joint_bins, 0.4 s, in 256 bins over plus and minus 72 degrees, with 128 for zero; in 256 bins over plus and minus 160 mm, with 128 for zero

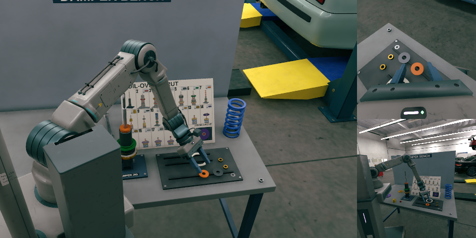R joints 69 66 -11 97 -70 37 -28, 17 -542 62, -67 -23 -71, -32 95 0, 56. Torso joints 591. Base. Camera -647 177 1053, 60 -51 -62, -61 -79 6

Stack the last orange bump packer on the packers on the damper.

129 133 127 124 127 126 130 129 128 128 128 128
